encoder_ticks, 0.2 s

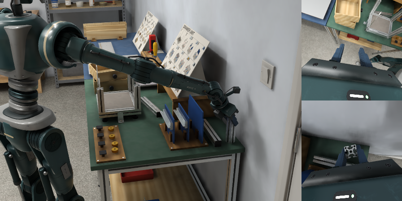R joints 51 67 -72 31 116 -36 -29, 471 -751 921, 53 -22 -82, -39 -92 0, 30. L joints 81 108 -76 135 105 -53 -16, 354 323 1151, 50 -41 -76, -64 -77 0, 46. Torso joints 506. Base. Camera -870 -1246 1641, 75 52 -41, 56 -83 -2
2629,2812,1230,2396,3368,1637,1718,30,2972,3272,1182,3582,3248,1445,1871,46,506,0,0,2048

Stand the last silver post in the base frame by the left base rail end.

2629,2812,1230,2397,3368,1637,1718,0,2972,3272,1182,3582,3248,1445,1871,46,506,0,0,2048
